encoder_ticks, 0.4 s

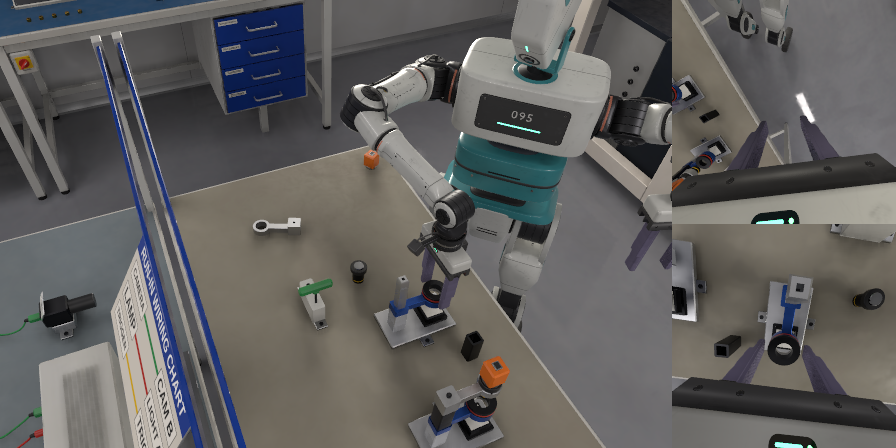R joints 105 18 -110 84 -74 77 107, 502 -73 104, 1 0 -100, -71 -70 0, 70. L joints 137 56 -115 99 -63 101 -114, 421 310 290, 0 0 -100, -44 90 0, 60. Torso joints 388. Base. Camera 1303 -6 1135, -64 -25 -73, -37 93 1
3248,2255,794,3000,1208,2923,3262,70,3603,2682,740,3179,1332,3192,756,60,388,0,0,2048

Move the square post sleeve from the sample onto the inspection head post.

3265,2230,822,2971,1213,2965,3124,54,3603,2683,740,3178,1332,3192,756,60,388,0,0,2048
